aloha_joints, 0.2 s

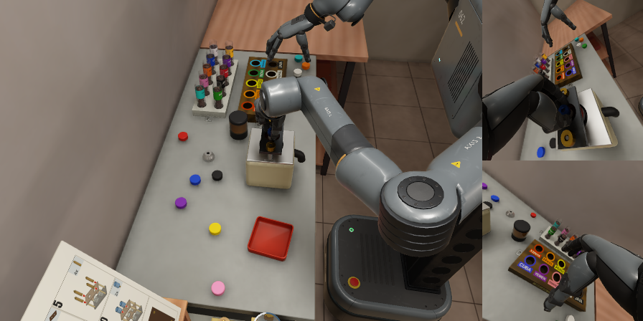R joints 45 100 -68 140 38 -50 78, 489 -261 996, 0 0 -100, 100 0 0, 96, tips 17 -13 122, 29 106 123, 6 107 125, -18 107 121. L joints 63 64 -70 120 82 -47 -4, 509 46 976, -1 2 -100, -32 95 2, 17, tips 16 -28 123, 25 -61 124, 6 -60 124, -13 -40 58. Torso joints 703. Base. Camera 472 717 1642, 12 -64 -76, -99 -16 -2
[1.093, 1.110, -1.223, 2.088, 1.437, -0.816, -0.063, 0.17, 0.016, -0.028, 0.123, 0.025, -0.061, 0.124, 0.006, -0.060, 0.124, -0.013, -0.040, 0.058, 0.789, 1.741, -1.186, 2.450, 0.670, -0.875, 1.363, 1.00, 0.017, -0.013, 0.122, 0.029, 0.106, 0.123, 0.006, 0.107, 0.125, -0.018, 0.107, 0.121, 0.703, 0.000, 0.000, 0.000]

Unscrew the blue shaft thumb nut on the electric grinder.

[0.967, 1.101, -1.186, 2.196, 0.963, -0.898, 0.559, 0.02, 0.018, -0.042, 0.119, 0.024, -0.054, 0.122, 0.006, -0.053, 0.121, -0.013, -0.041, 0.057, 0.791, 1.744, -1.185, 2.451, 0.673, -0.874, 1.361, 1.00, 0.017, -0.013, 0.122, 0.029, 0.106, 0.124, 0.006, 0.107, 0.125, -0.018, 0.107, 0.121, 0.702, 0.000, 0.000, 0.000]
